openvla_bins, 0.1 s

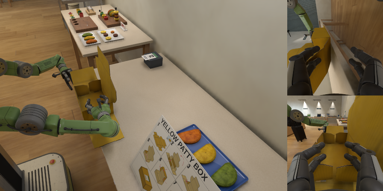R -262 32 1059, -43 -46 78, 90 -30 31, 51, tips 18 -33 147, 18 33 147, -18 33 146, -18 -34 147. L -495 -84 1340, 58 71 -40, -13 57 81, 80, tips 18 48 147, 18 -48 147, -18 -47 147, -18 48 147. Base. Camera 1618, 0 -76 -65

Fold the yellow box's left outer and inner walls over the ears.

128 128 129 128 126 131 103 128 128 128 128 128 128 128 128 128 128 128 128 132 126 119 135 135 138 162 128 128 128 128 128 128 128 128 128 128 128 128 128 128 128
